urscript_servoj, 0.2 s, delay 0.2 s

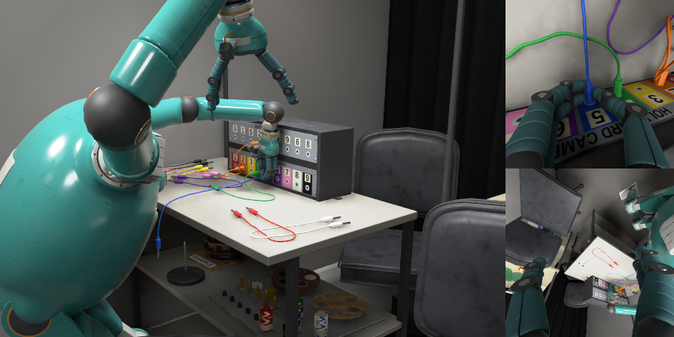R joints 108 128 -29 103 139 -115 -116, 280 -402 392, 25 25 -94, -83 55 -7, 126, tips 0 -75 146, 12 74 147, -12 74 147. L joints 101 72 -67 84 78 -101 -43, 579 378 46, -2 31 -95, -20 93 31, 8, tips 0 12 145, 12 -13 146, -12 -13 147. Torso joints 367. Base. Camera -17 -1315 490, 30 92 -23, 95 -31 0
servoj([1.8870, 2.2391, -0.5031, 1.7916, 2.4260, -2.0122, -2.0252]) # right
rq_move(0) # right
set_thumb([0.000, -0.075, 0.146]) # right
set_index([0.012, 0.074, 0.147]) # right
set_middle([-0.012, 0.074, 0.147]) # right
servoj([1.7550, 1.2518, -1.1767, 1.4735, 1.3635, -1.7582, -0.7568]) # left
rq_move(238) # left
set_thumb([0.000, 0.012, 0.145]) # left
set_index([0.012, -0.013, 0.146]) # left
set_middle([-0.012, -0.013, 0.147]) # left
set_torso([0.367])
set_base([0.000, 0.000, 0.0000])

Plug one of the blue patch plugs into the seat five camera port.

servoj([1.7547, 1.2519, -1.1771, 1.4737, 1.3633, -1.7583, -0.7554]) # left
rq_move(223) # left
set_thumb([0.000, 0.016, 0.145]) # left
set_index([0.012, -0.017, 0.146]) # left
set_middle([-0.012, -0.016, 0.147]) # left
